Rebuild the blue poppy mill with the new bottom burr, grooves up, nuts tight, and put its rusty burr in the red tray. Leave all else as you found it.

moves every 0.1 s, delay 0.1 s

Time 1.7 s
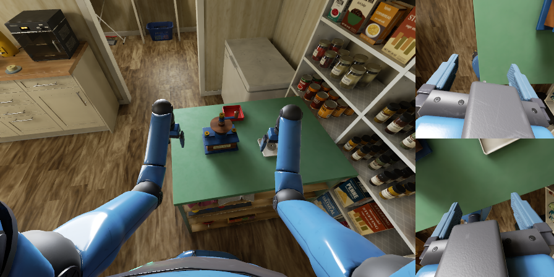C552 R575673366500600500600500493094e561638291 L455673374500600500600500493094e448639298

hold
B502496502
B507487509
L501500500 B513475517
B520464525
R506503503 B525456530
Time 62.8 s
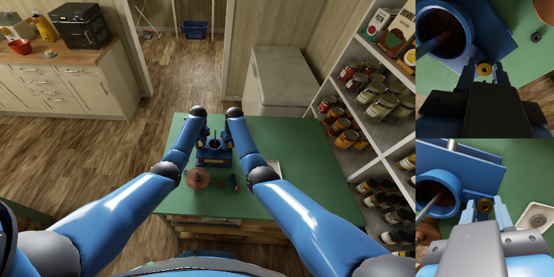C552 R527691383500600500596500526035e540626305 L488691386501600500410501456035e464626309

R500499499
R500499499500483500500 L500500500500483500500
R500500499500455500500 L500500500500455500500
R500500500500443500500 L500500500500443500500
R500500500500441500500 L500500500500441500500
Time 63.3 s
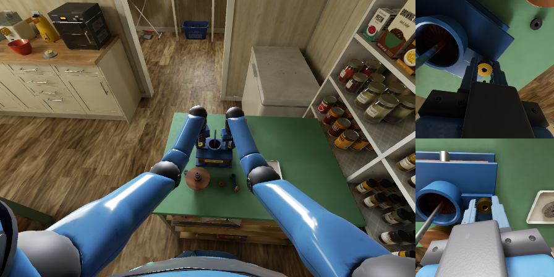C552 R527691383499600500594501535027e540626305 L488691386501600500415501448027e464626310

R500500500500441500500 L500500500500441500500
R500500500500441500500 L500500500500441500500
R500500499500440500500 L500500500500440500500
R500500499500440500500 L500500500500440500500
R500500499500441500500 L500500499500441500500
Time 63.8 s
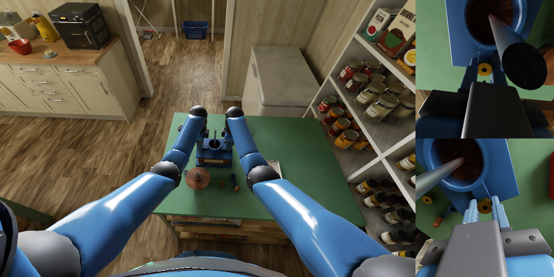C552 R527691383500600499509501600027e540626305 L488691386500600500510500401027e464626310

R500500499500441500500 L500500499500441500500
R500500499500441500500 L500500499500441500500
R500500499500441500500 L500500499500441500500
R500500499500441500500 L500500499500441500500
R500500499500444500510 L500500499500444500510
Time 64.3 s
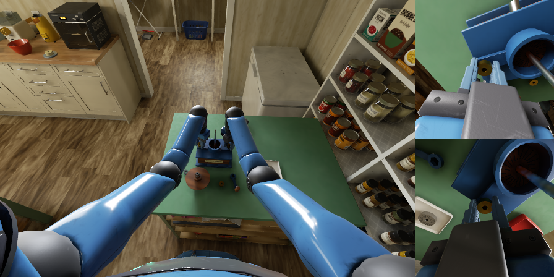C552 R527691383501600500414501551027e540626304 L488691386500600500594500466027e464626310

R500500499500461500508 L500500499500461500508
hold
R500500499500517500500 L500500499500517500500
R500499500500545500500 L500499500500545500500
R500499500500557500500 L500499500500557500500
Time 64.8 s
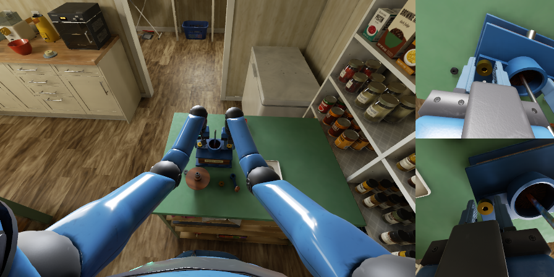C552 R527691383501600500404501529035e540626305 L488691386500600500599500489035e464626310

R500499500500559500500 L500499500500559500500
R500499500501559500500 L500499500500559500500
R500499500501559500500 L500499500500559500500
R500500500500559500500 L500500500500560500500
R500500500500559500500 L500500500500559500500
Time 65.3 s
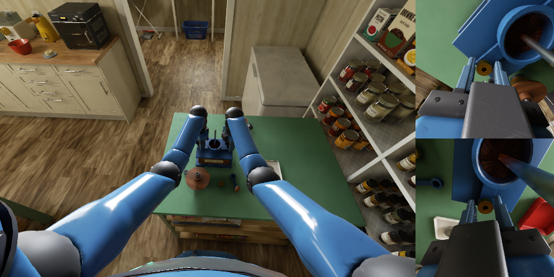C552 R527691383500600500473500596035e540627304 L488691386500600500544500410035e464626309

R500500500500560500500 L500499500500559500500
R500500500500560500500 L500499500500559500500
R500499500500559500500 L500500499500559500500
R500499499500559500500 L500500499500559500500
R500499499500559500500 L500500499500560500500
